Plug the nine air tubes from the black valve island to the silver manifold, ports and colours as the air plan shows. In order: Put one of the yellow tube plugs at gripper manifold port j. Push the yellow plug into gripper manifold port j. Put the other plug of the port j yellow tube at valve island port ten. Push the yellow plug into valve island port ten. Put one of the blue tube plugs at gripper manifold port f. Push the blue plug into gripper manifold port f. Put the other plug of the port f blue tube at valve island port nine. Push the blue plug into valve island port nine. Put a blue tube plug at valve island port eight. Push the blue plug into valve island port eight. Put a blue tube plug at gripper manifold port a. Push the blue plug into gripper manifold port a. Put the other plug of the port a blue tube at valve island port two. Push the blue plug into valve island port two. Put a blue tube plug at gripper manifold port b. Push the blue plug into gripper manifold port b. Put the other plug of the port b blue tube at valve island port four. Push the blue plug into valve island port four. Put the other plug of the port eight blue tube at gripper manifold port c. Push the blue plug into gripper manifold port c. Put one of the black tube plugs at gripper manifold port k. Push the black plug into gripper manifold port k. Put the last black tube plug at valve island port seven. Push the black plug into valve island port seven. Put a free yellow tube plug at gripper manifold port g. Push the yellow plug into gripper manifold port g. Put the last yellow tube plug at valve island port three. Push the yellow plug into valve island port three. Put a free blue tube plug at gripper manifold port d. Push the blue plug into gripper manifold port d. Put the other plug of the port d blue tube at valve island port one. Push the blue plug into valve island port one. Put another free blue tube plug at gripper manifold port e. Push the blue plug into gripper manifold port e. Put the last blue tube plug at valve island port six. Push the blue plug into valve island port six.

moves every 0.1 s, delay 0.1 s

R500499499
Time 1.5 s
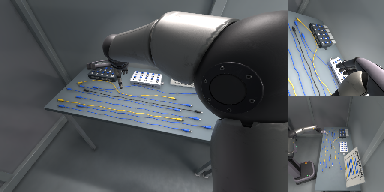C546 R474579353500600500489500599080t513490603i518589604m503590605r489590602e522515272

R500497499
R500492499e500492500
R499483500e500484500
R499474500e500476500
R499467499e501472500
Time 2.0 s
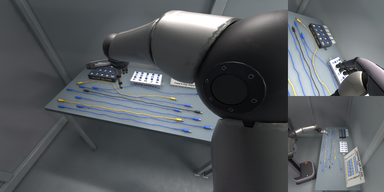C546 R474578353500600500489500599080t513490603i518589604m503590605r489590602e522514272

R500466499e501471499
R500467499e501471499
R500470499e500471500
R499470500e500471500
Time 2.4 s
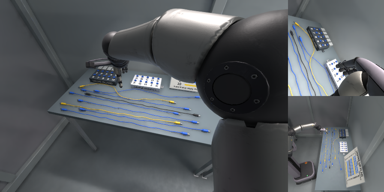C546 R474577353500600500489500599080t513490603i518589604m503590605r489590602e522515272

R499471500e500471500
R499470500e500471500
R500471499e500471500
R500472499e500471500
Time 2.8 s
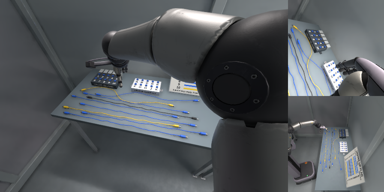C546 R474577353500600500489500599080t513490603i518589604m503590605r489590602e522515272

R500476499e499471500
Re498478501
hold
hold
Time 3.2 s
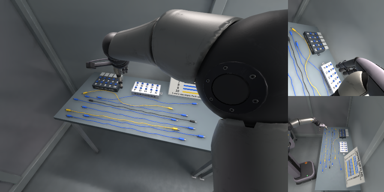C546 R474578353500600500489500599080t513490603i518589604m503590605r489590602e522515272

hold
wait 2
R499499499
R498502498499497501500
R496508497498494503500e503501503
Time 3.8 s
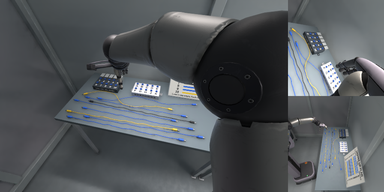C546 R474579353500600500489500599080t513490603i518589604m503590605r489590602e522515272

R494515496496490506500e506502506
R492521495495487509500e507503508
R491525496496484512500e510504511
R491528497498483514500e512505513
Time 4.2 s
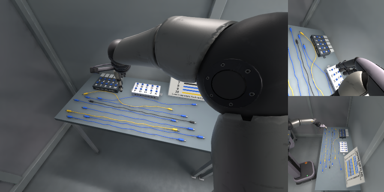C546 R472584351492600495476503597080t513490603i518589604m503590605r489590602e524516274

R494528501502484516500e515507515
R500529506506487516500e517508517
R509530512511492515500e519509518
R521532518514498511500e519510519
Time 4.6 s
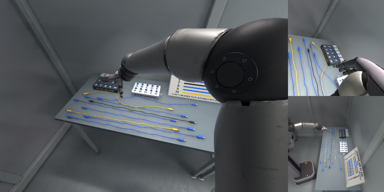C546 R470592352479598495462497593080t513490603i518589604m503590605r489590602e527518278

R535536522517506505500
R550542522517512497500e520513519
R564547518515517488500e520514518
R576551510510520480500e519514516
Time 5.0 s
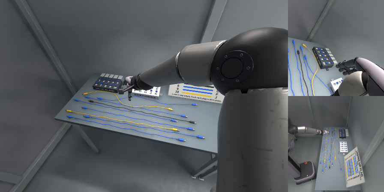C546 R480603359473596512467479592080t513490603i518589604m503590605r489590602e533521283

R584554500505522474500e518514515
R587554488499521469500e516513514
R584551477494519468500e514512512
R577545470489517468500e511510510
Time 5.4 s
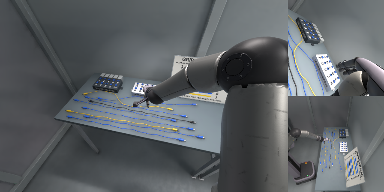C546 R505619360501598521483480596080t513490603i518589604m503590605r489590602e539525288

R566537467487514472500e509509508
R552528468487510477500e506507506
R536518474490507483500e504505504
R521510483493504489500
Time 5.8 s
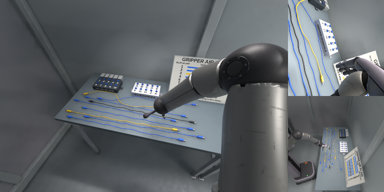C546 R526631350531595506494495600080t513490603i518589604m503590605r489590602e543528291

hold
hold
hold
hold
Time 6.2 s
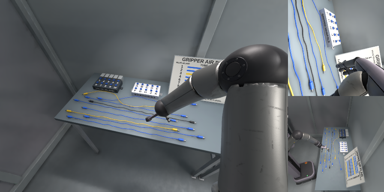C546 R530633347538593501496500600080t513490603i518589604m503590605r489590602e543529292

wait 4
R498498499
hold
hold
R499499499
hold
hold
Rm500499500
Ri498500500m500487500r500493501
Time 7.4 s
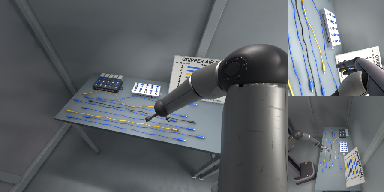C546 R530632347538593501496500600080t513490603i518589604m503590605r489590602e543529292

Ri497500500m500460488r500468497
Ri496500500m501453471r501447476
Ri497500500m502463460r502454458
Rm502484468r502475461
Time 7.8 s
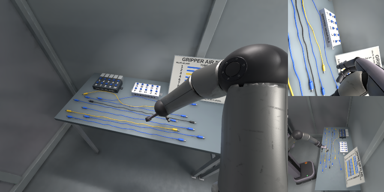C546 R530632347538593501496500600063t513490603i514589604m504541579r491539582e543529292

Ri499500500r501494477
hold
Rr500500495
B503502497
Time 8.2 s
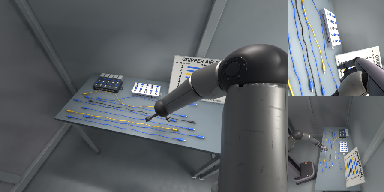C546 R530632347538593501496500600061t513489603i513589604m505537563r492533558e543529292

B510507489
B522515478
B533522467
B543528457
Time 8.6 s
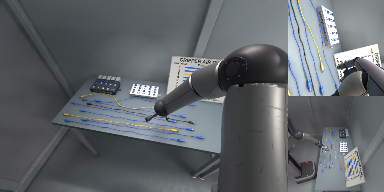C546 R530632348537593502496500600061t513489603i513589604m505537563r492533556e542529293

B551532450
B555534445
B556535444
B554534446
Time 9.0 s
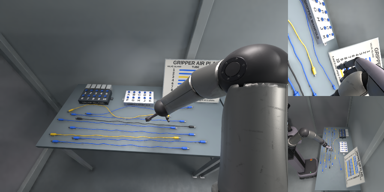C546 R530632347538593501496500600061t513489603i513589604m505537563r492533556e543529292

B550531451
B542526458
B532521467
B520514478
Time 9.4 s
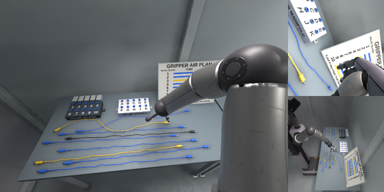C546 R531633347538593501496501600061t513489603i513589604m505537563r492533556e544529290

B509506490
hold
hold
hold
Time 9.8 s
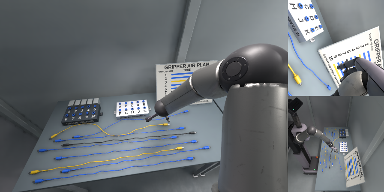C546 R530632347538593501496500600061t513489603i513589604m505537563r492533556e543529292

hold
hold
hold
hold
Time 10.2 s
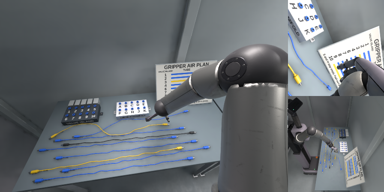C546 R530632347538593501496500600061t513489603i513589604m505537563r492533556e543529292

R500512498t500504501i500496501
R500525498t500512501i500488501
R500536497i500490501
R500541497t500513500i500487500
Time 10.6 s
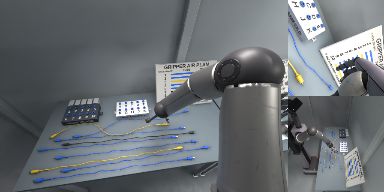C546 R530638347538593501496500600046t513499605i513579605m505537563r492533556e543532295

R500538497t500511500i500487500
R500533497t500513500i500487500
R500522497t500514500i500488500
R500512498t500511500i500495500
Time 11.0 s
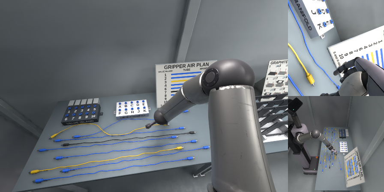C546 R531648346538593501496500600028t513511605i513566605m505537563r492533556e542539299

Ri500495500
Rt500502500i500496500
Rt500499500i500499500
Rt501510498i501489498m500500499r500501498
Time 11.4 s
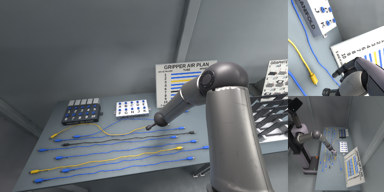C546 R531650346538593501496500600016t513519605i513559605m505537563r492533556e542541301

R499501500501500499500t500501500i500499500m500499500r500500499
R496511503501500495500t501510498i501490498m500500499r500500499
R492522506501500489500t499497501i499504501m500500501r500500501
R489532509500500484500
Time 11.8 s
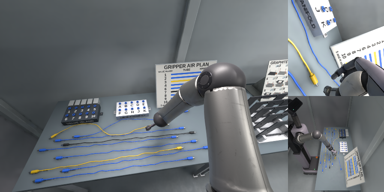C546 R531651347540592502496500600007t513525604i514553604m505537562r492534555e541542302

R488535510500500482500
R493532507501500481500
R501526503501500481500t500499500m500500499
R506520501501501481500
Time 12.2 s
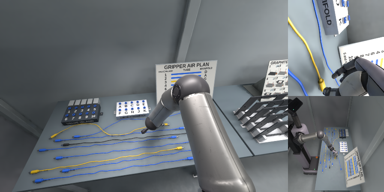C546 R529661349556583502497500600013t512521605i513558605m505537563r492534556e529553306

R508515499501501482500
R506513499501500487500
R504511499
R503508499
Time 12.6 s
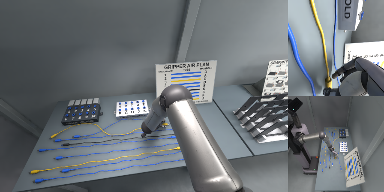C546 R531666350569572502497500600014t512521605i513558605m506537562r492534556e521562307

R501504500500500499500
R501502499
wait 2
R501500499
R501498499i500501500
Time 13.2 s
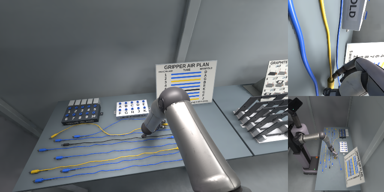C546 R532667350571571502497500600014t512521605i512558605m506537562r492534556e521565307

R501497500t502499500
R500498500499501500500
R500499500
R499501500t500501500
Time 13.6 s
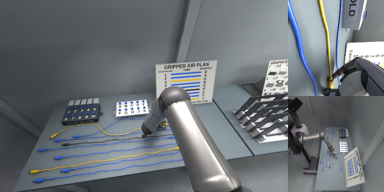C546 R532667350571571502497500600015t513520605i513558605m506537562r492534556e521564307

R500501499500500500500t499500500
hold
hold
hold
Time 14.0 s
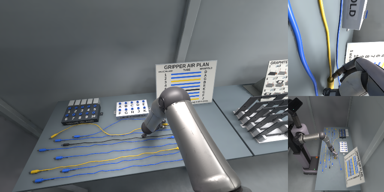C546 R532667350571571501498500600015t512520604i512558605m506537562r492534556e521564307

Rt500505500i500496500
Ri500495500
Rt500505500i500495500
Rt501505500i501494500
Rt501505500i501494500
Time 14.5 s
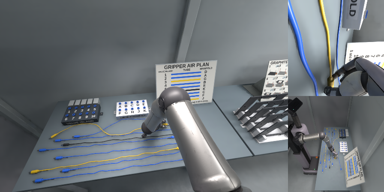C546 R532667350571571502498500600009t512524605i512556606m506537562r492534556e521564307

Ri501493500
R499500499t500505500i501492500
Rt500501500i501495499
Rt501506498i502491497r500500499
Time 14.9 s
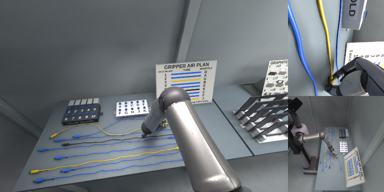C546 R532667350571571502498500600004t513528605i513552607m506537562r492534556e521564307

Rt501511496i502487495m500500497r500500497
Rt502514495i503486494
hold
Rt501514496i502485495m500500497r500500498
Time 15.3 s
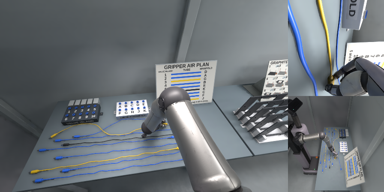C546 R532667350571571502498500600002t513529604i513550606m506537560r492534553e521564307

Ri502485495r500500498
Rm500500497r500500498
Rt501512496i502487496m500500497r500500498
R500499500t502513495i503485495r500500498
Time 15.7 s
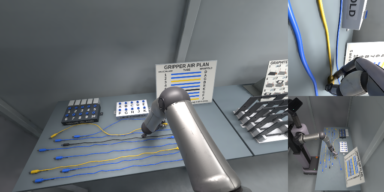C546 R532667350571571502498500600002t512529605i513550606m506537557r492534551e521564307

R499491499500500501500t502514495m500500498r500500498
R498482500501501502500m500500498r500501498
R494468500502502507500t501511496i501487495r500501498e512468495
R489457500504504513500t501507498i500491497m500501498
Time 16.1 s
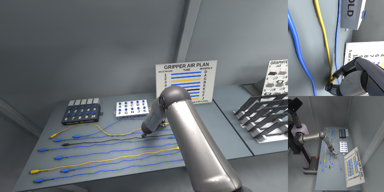C546 R532664350570572502498500600002t513529605i515550606m506537554r492535548e521560306

R484455502505506518500t501506498i500493497m500501500r500501500
R480459504506507522500t501508498i501493498m500500501
R477467506507508523500m500499502r500500501
R475473508507508524500
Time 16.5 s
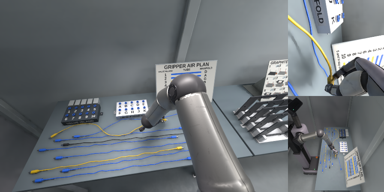C546 R528653351558581502503496600003t513528605i513550606m506538553r492536548e526550304

R474477509507508524500
R473479510507508524500
R473480510507507524500
R473481510507507524500
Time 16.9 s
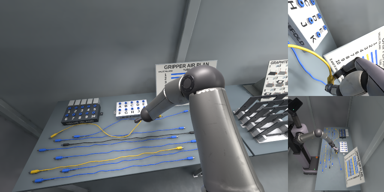C546 R520646353536593504513491599002t513529605i513551606m506537555r492535549e533544302

R473482511507507525500
R474483511508508525500
R475485512508508525500
R477487513507508524500
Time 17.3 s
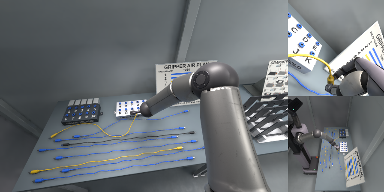C546 R511641357512599509523488596002t513529605i513551606m506537555r492535549e538542301

R478490513507507524500
R481492514507507524500
R482494514508508524500
R483496515507508524500
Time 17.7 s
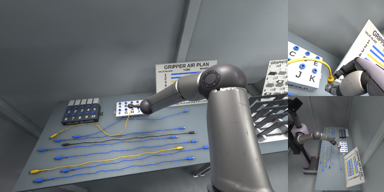C546 R503638361488598517534488593002t513529605i513551606m506537555r492535549e543543302

R483497515507508525500
R483498516507508525500
R484499516508508525500t502508498m500500501
R485502516508507524500t502507498r500500501
